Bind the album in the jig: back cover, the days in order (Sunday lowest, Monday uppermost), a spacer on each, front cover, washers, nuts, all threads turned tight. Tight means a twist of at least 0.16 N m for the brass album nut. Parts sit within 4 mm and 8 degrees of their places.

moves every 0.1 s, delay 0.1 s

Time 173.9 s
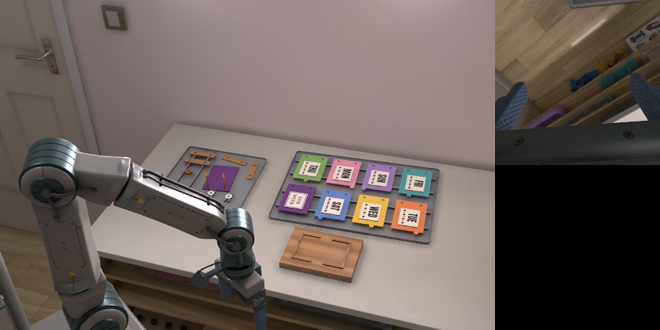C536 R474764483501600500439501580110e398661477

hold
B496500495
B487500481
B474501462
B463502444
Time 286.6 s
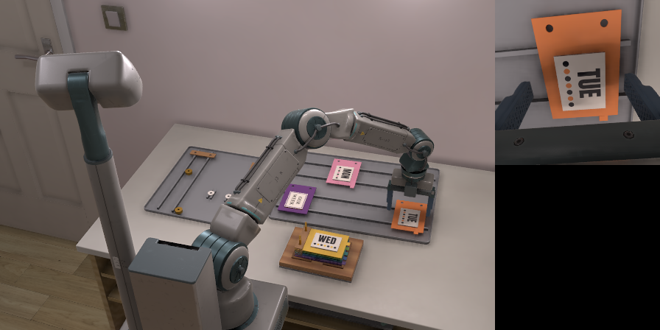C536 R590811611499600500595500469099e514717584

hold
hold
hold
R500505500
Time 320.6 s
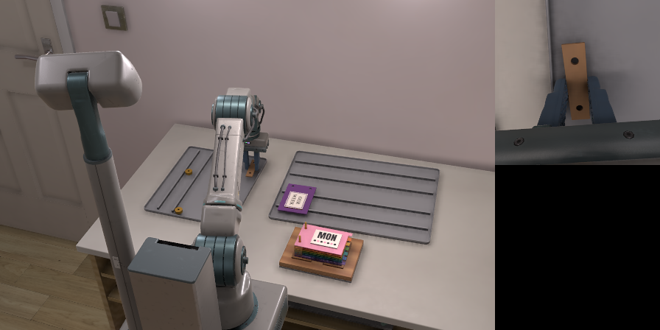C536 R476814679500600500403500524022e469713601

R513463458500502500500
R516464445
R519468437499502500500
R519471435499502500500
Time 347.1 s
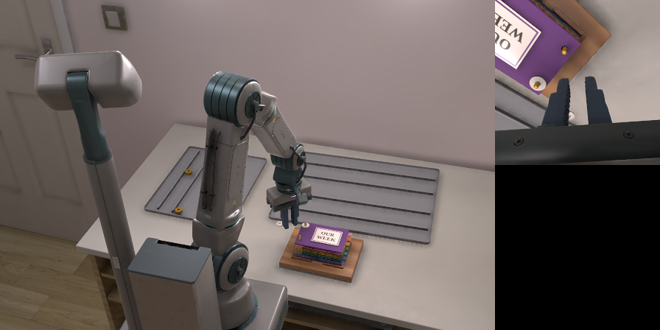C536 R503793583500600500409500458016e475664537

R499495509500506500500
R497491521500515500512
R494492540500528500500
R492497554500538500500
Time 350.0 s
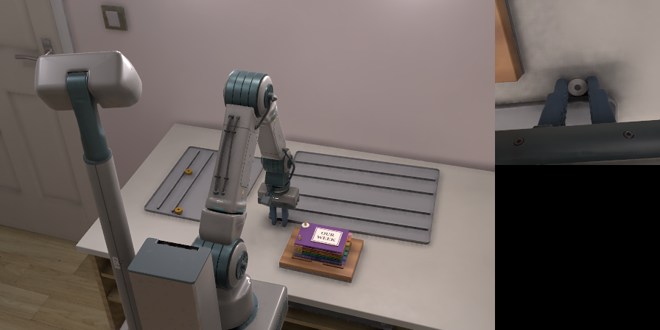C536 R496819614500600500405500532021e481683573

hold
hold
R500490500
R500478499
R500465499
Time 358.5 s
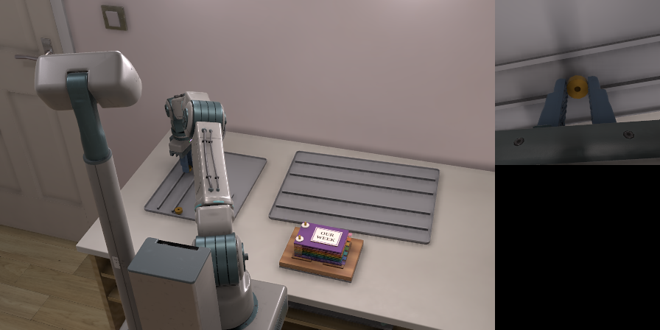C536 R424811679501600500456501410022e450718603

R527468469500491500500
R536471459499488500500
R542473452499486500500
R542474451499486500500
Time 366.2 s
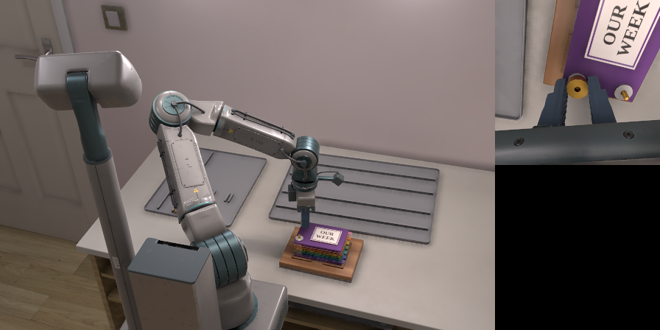C536 R514797590500600499497499400022e430710595

R500502502501506500509e494576524
hold
R500500499500484500500e501505501
R500500499500460500500e501491498
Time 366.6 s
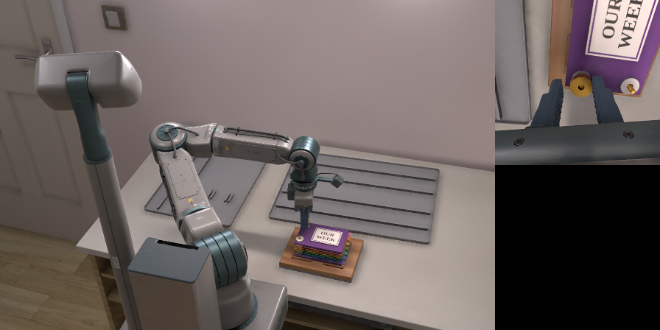C536 R514798591501600500487500401031e426737604

R500500500500444500500
R500500500501439500500e501483496
R500500500501439500500
R500500500501439499500e500483495
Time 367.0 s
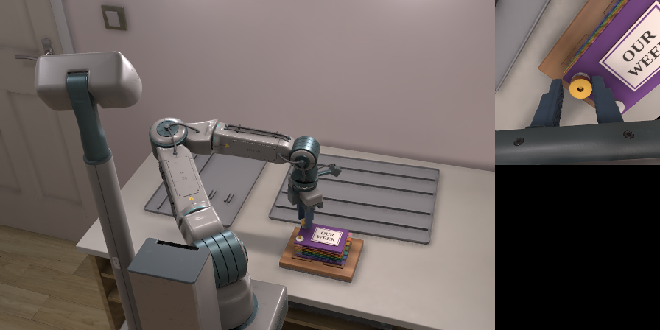C536 R514798590500600500551500414031e427731602

R500500500501439499500
R500500500501439499500e501482494
R500500500500439500500
R500500499500439500500e504480493
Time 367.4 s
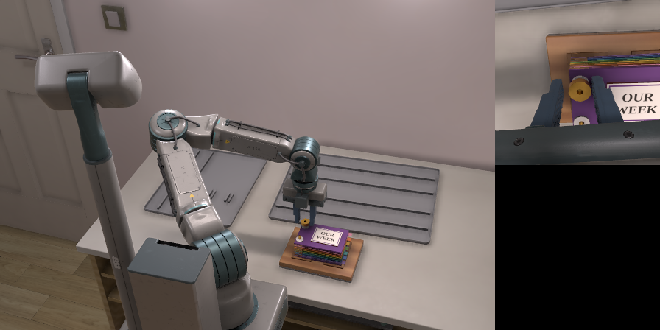C536 R514798591500600501598500481031e427724600

R500500500501439500500e504480493
R500500500501439499500
R500500500501439499500e504478490
R500500499501439500500
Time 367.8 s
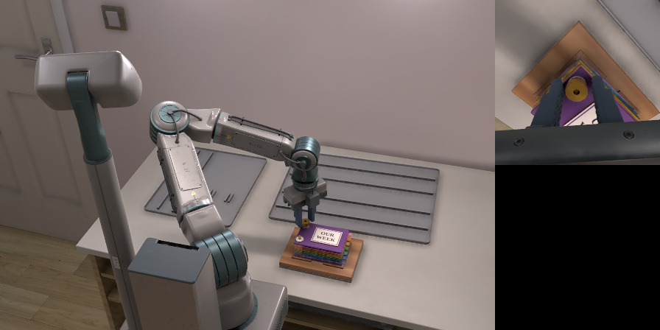C536 R514798591500600500580500561031e429716597

R500500499500439500500e507478489
R500499500500439499500
R499500500500439499500e507478488
R500500500501439500500e510476487
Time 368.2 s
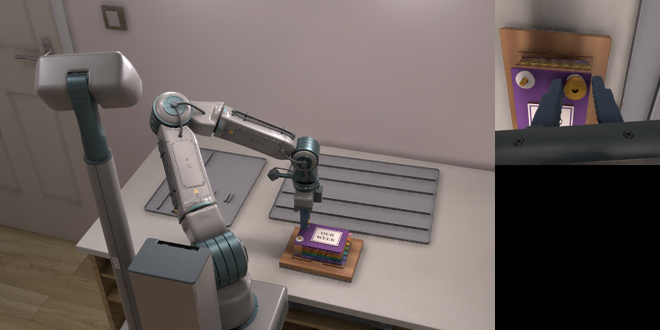C536 R514798590500600500507500600031e432706593

R501500500501439500500
R500500500501439500500e512476483
R499499500500439500500
R500500500500439499500e513477482
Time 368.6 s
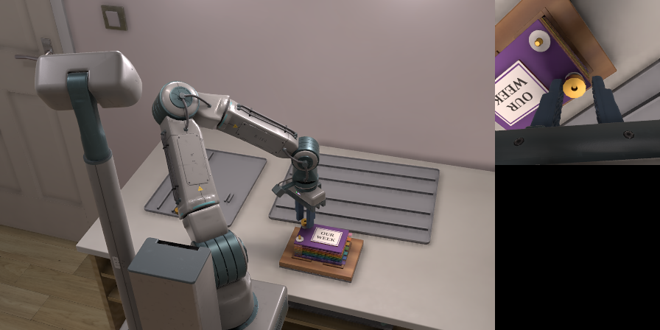C536 R514798590500600500430500572031e437696587

R501499500501439499500e515476481
R500500499501439500500
R500500500500439500500e518478479
R500500500500439500500e518480479
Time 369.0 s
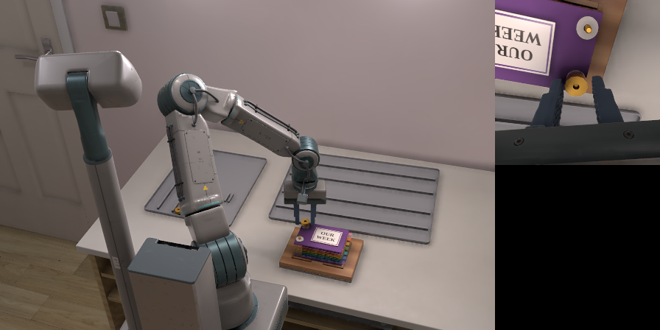C536 R514798590500600500400500495031e443687580

R500499500501439500500e518482479
R500499499501439500500
R500500499501439500500e519484479
R500500500501439500500
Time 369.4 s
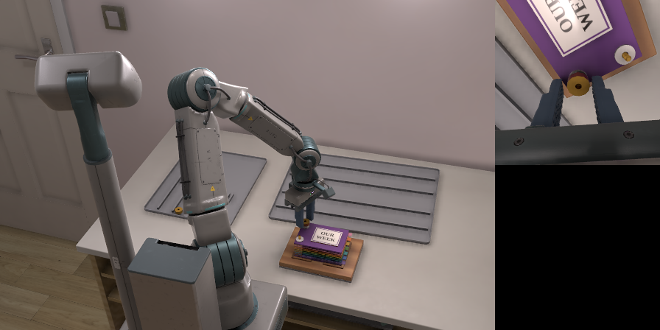C536 R514798590500600500438500422031e452679571

R500501500501439500500e530482471
R501500499501440500500e539481462
R501498499501451499500e534485466
R500498500500466499479e522491477
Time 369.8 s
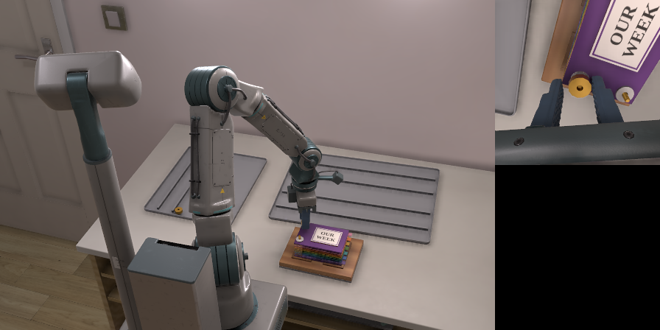C536 R514798590500600500517500402031e464672561

R499500501500482500500
R500501501500493500500
hold
hold
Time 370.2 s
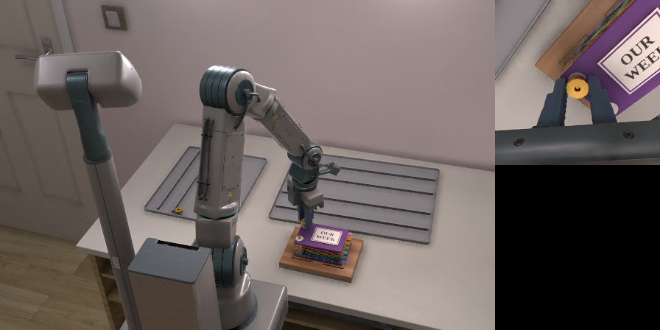C536 R514798590500600500548500412022e471670555

hold
R499501501500524500500e505499496
R499501500500548500500
R499501500500562500500
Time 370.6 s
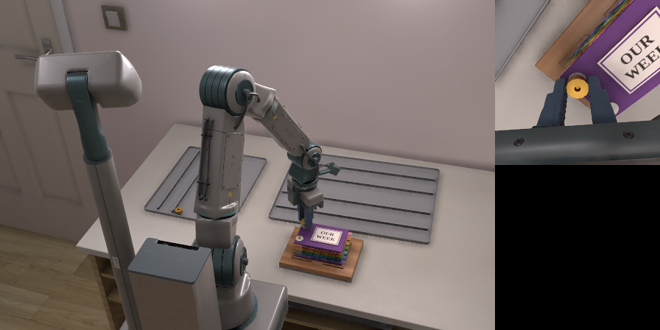C536 R514798590501600500540499408022e471670555

R499501501500563501500
R499501501499563501500
R499501501499563501500
R498501501499563500500e484506515
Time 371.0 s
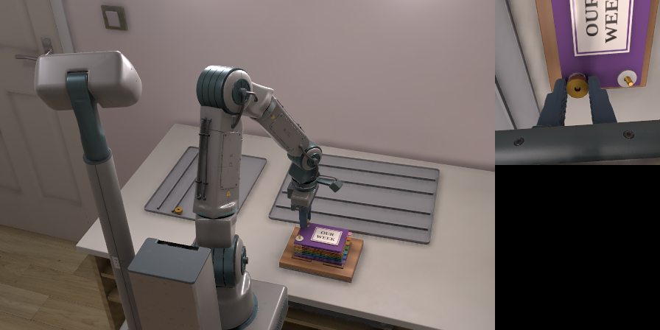C536 R514798590500600500457500410022e469670557

R498501501499563500500
R498501501500563501500e483508518
R498502501500563501500
R498502501499563501500
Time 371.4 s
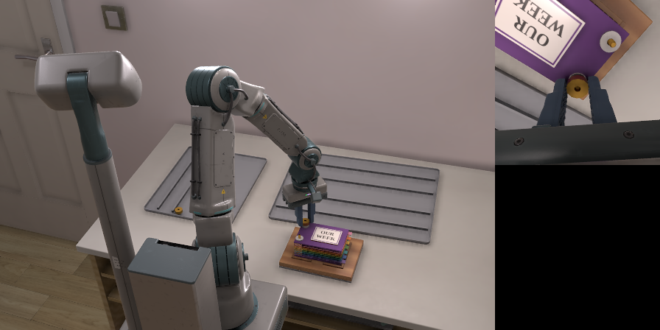C536 R514797590501600500403501474022e462673562

R498502501499563501500e482513520
R498502501500563502500
R498502501500563501500e480516522
R498502502500563501500
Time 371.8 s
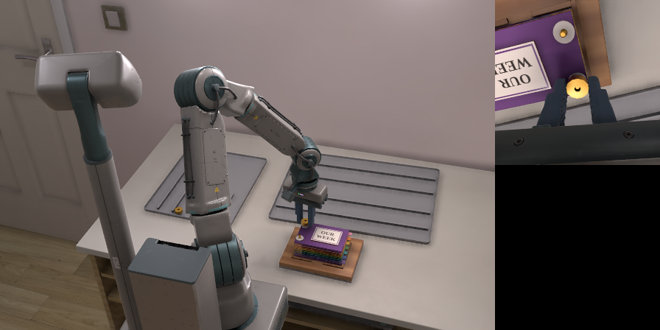C536 R514797590501600500418501557022e454677569

R498502502500563501500e480520525
R498502502500563501500
R499502502500563501500e481523523
R499502502500563501500
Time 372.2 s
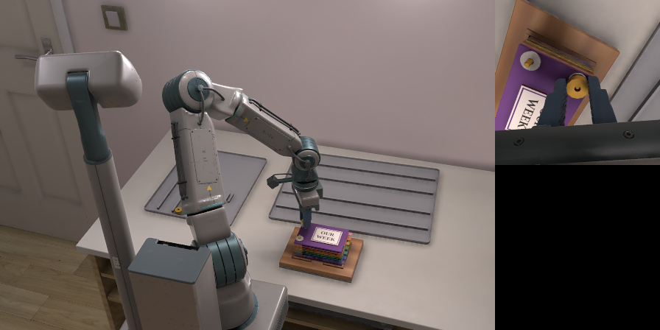C536 R514798590500600499480501598022e445684577

R499502502500563501500e483526522
R499502502500563500500
R499502502500562500500e484527521
R500502502500562500500
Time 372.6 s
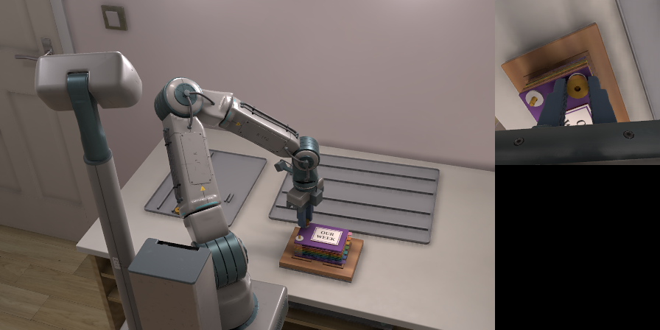C536 R514798590500600500569500572022e438694585

R500502502500563501500e488528518
R500502501499563501500
R499502501499563501500
R499502501499563501500e491527515
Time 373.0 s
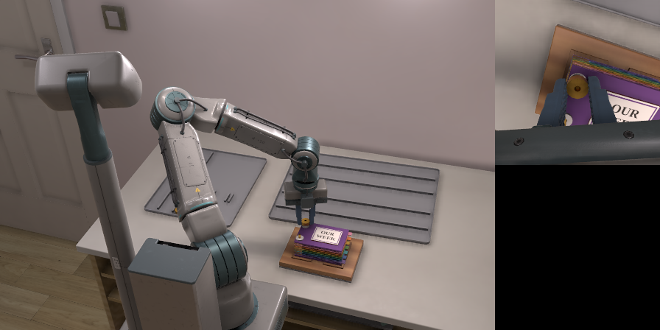C536 R514798590500600500600500505022e433704591

R499502501500563501500
R499502501500562501500e493526513
R498502501500558501500e493531513
R498502502500544501500
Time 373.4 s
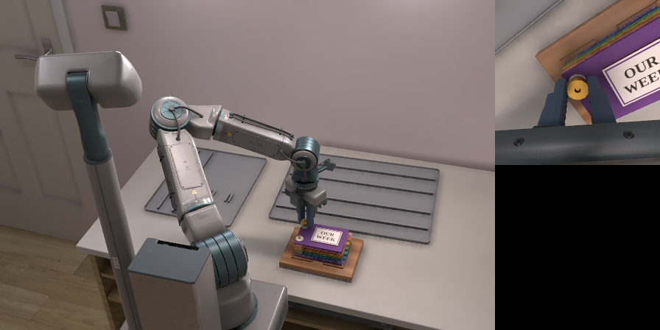C536 R514798590501600500561500420021e429714596

R498502502500528501500
R499502502500518501500e498509504
R499502502500515501500
R498502502501514500500
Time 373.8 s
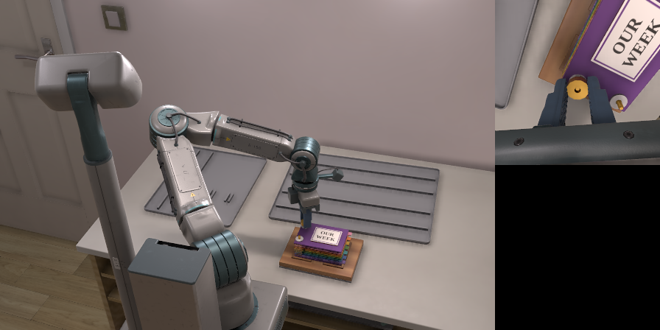C536 R514798590501600500518499402021e428721599

R498502502501514500500
R498502502501514501500
R499502502500515501500e499530510
R499502503500512501510e498554516
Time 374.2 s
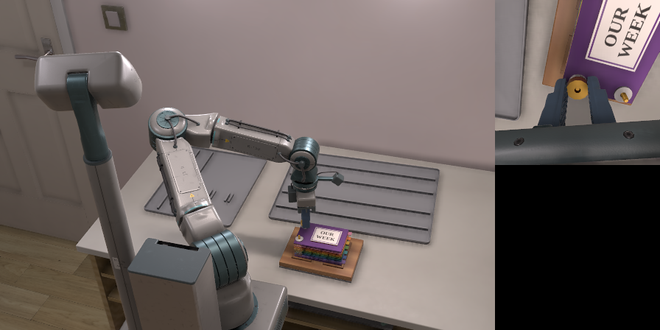C536 R514798590501600500498500400021e427723600

R499501503500507500509e498545512
hold
hold
R500500500501491500500
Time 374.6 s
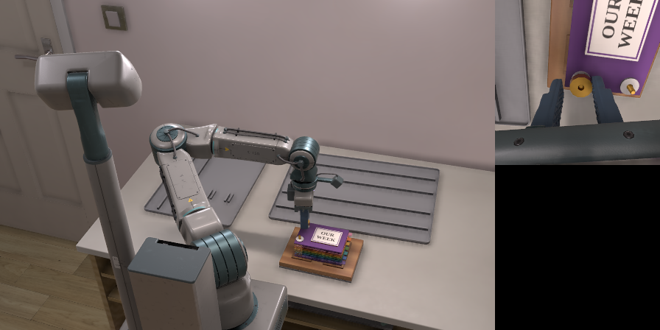C536 R514798590501600500487500401030e426737604

R500500500501470500500e501493499
R500500500500450500500
R501500500500440499500e500485496
R500500501501439499500
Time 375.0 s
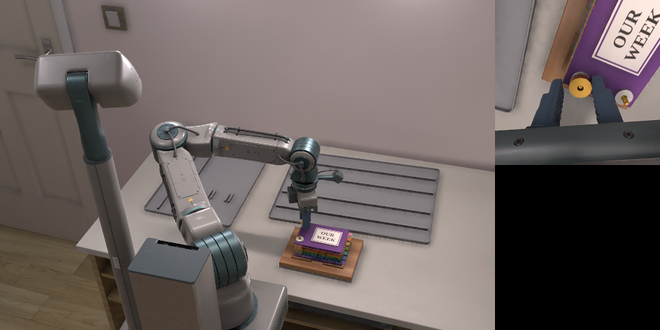C536 R514798590500600500523500403030e426735603

R500500500501439500500e501484496
R500499500500439500500
R500500500500439499500e502482494
R500500500501439499500e502480493
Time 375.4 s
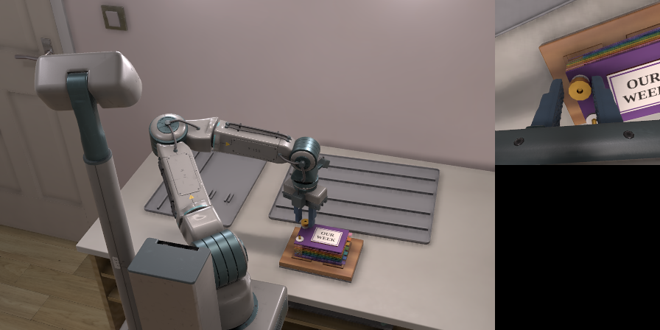C536 R514798590500600500588500453030e427727601

R500500500501439500500
R500500500501438500500e504479493
R500500500501438500500
R499500499500439499500e503480491
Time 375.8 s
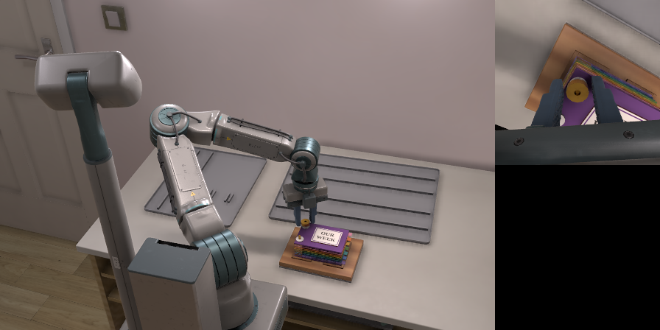C536 R514798591500600501594500535030e428719598

R500500500500439499500e504479490
R500500500501439499500e505479490
R500500500501439500500
R500500499500439500500e508477488
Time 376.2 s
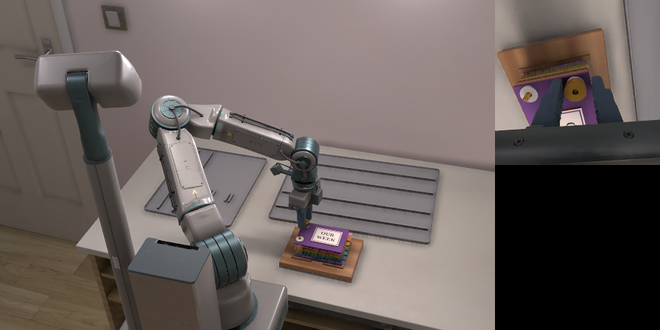C536 R514798591500600500536500593030e430710595

R500499500500439500500
R500499500501439500500e509477486
R500499500501439500500
R500500500501439499500e511476483
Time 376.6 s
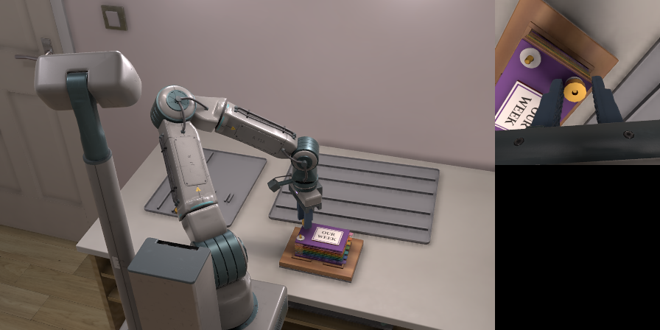C536 R514798590499600500454500589030e435700590

R499500501501439499500
R500500500501439500500e514476482
R500500499500439500500
R500500499500439500500e517478480
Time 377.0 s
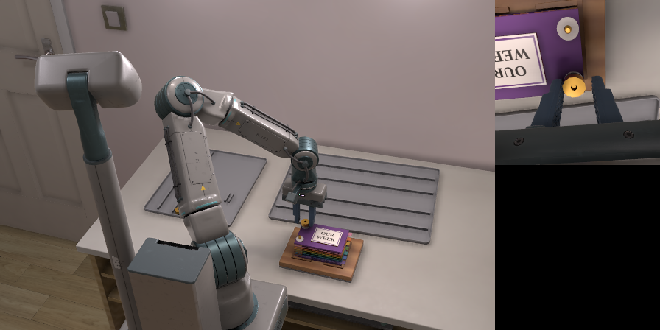C536 R514798590500600500403500524030e440690583

R500500500501439500500e518478479
R500500500501439500500
R500500500501439499500e518481478
R500499499501439499500
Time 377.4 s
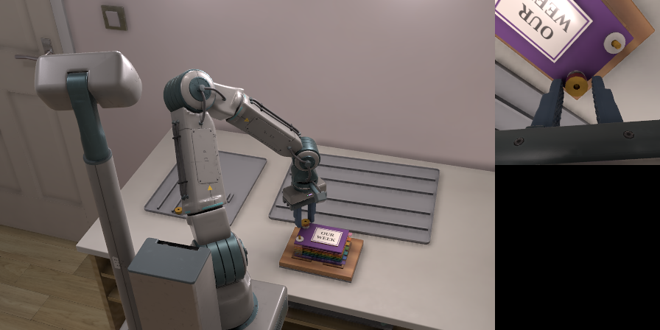C536 R514798590500600500418500443030e449682575

R500499499501439500500e519486480
R501500499500439500500e527484474
R500501499500439500500e536481466
R501499500501445500500e538483463
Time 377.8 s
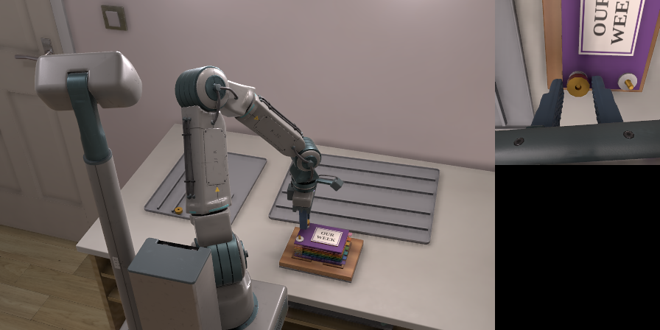C536 R514798590500600500488500401030e458675567

R501498500501460500500e528489472
R500499501500476500479e518494483
R499500501500490500500
R500500501500497500500
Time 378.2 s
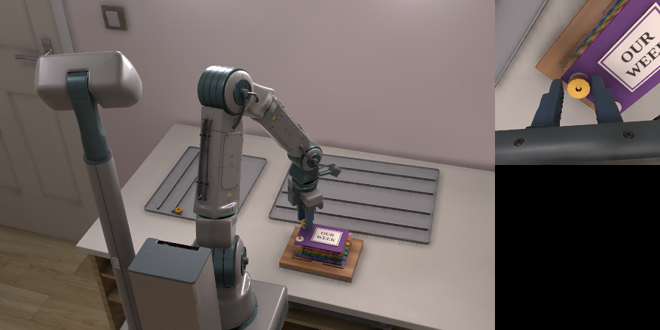C536 R514798590500600500546500411022e470670556

hold
hold
hold
R500500500500525500500e504499495
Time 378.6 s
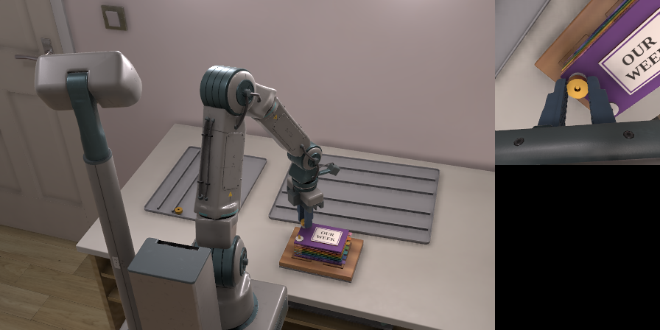C536 R514798590500600500548500413021e471670556

R500501500500549500500
R499501500500562500500
R499501501499562500500
R499501501499562500500
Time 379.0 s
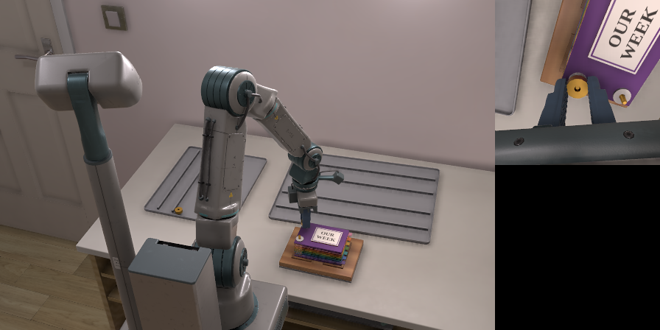C536 R514798590500600500498500400021e471670555

R499501501499563500500
R498501501499563500500e485505515
R498501501499562500500
R498501501500562501500e483508518
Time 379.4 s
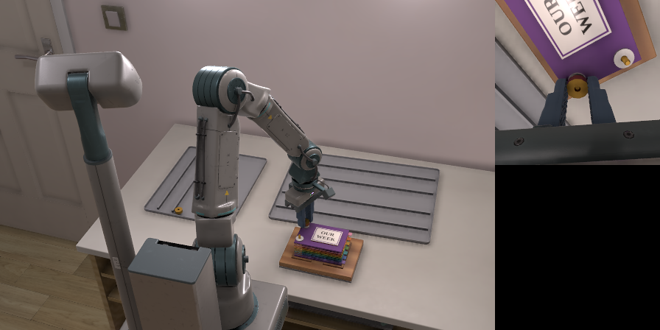C536 R514798590501600500422500437021e466671559

R498501501500562501500
R498501501500563501500
R498501501499563501500e482512521
R498501501500562502500
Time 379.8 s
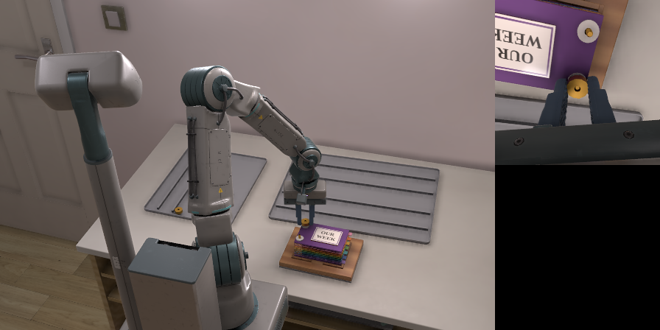C536 R514798590501600500402501518021e458674565

R498502501500562502500e480517523
R498502501500562501500
R498501502500563501500
R498501502500563501500e481521524
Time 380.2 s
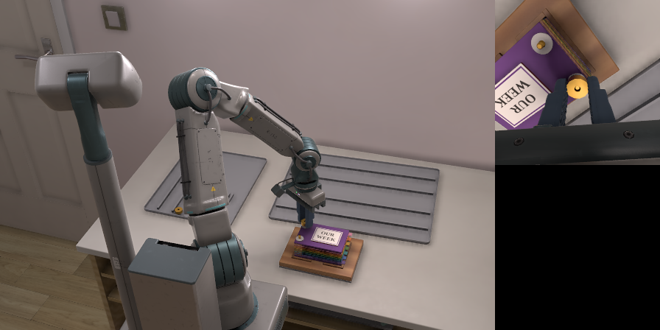C536 R514798590501600500450501586021e450680573

R498502502500562501500
R498502502500562501500
R499502502500562501500e484525521
R499502502500562501500
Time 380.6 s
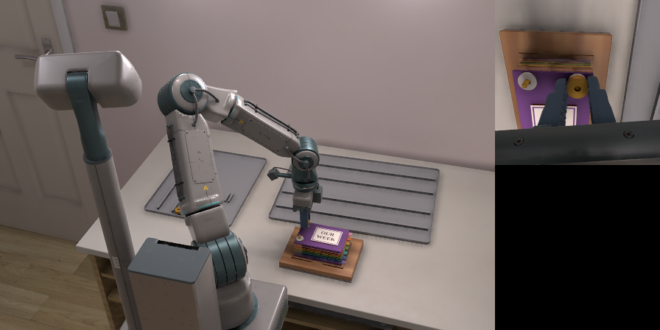C536 R514798590501600500533500594021e442689581

R499502502500562501500e485528521
R499502502500563501500
R499502502500563501500e488528518
R499502502500562501500
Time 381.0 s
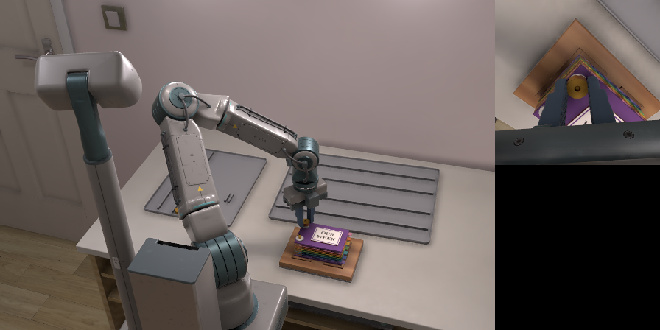C536 R514798590500600500593500536021e435699589

R499502501500562501500e490526515
R499502501500562501500
R499502501500562501500e492527514
R499502501500561501500
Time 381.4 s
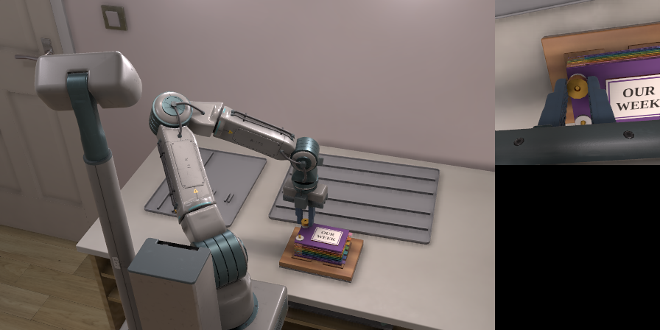C536 R514798590501600500588499453021e431709594

R499502501500559502500e494531514
R499502501500544502500
R499501502500527501500
R499501502500517501500e499509504
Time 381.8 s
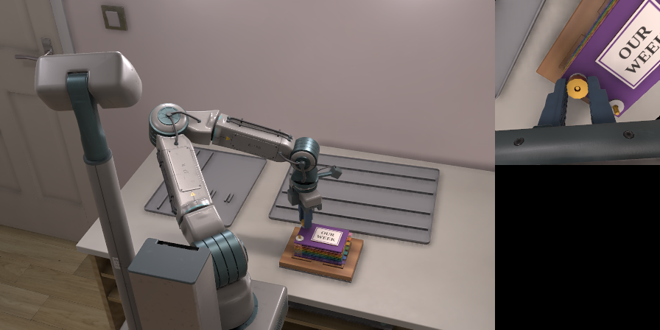C536 R514798590501600500530499405021e428720598

R499501502501515501500
R499501502501514501500
R499501502501514501500
R499501502501514501500
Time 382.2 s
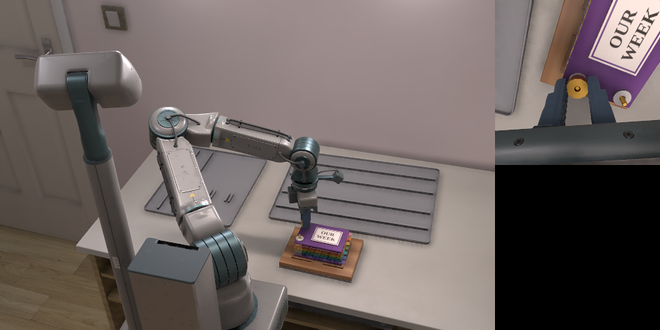C536 R514798590501600499508499400021e427722600

R499501501501514501500e499527509
R499501502501512501510e498551515
R499501502500506500509e497546512
hold
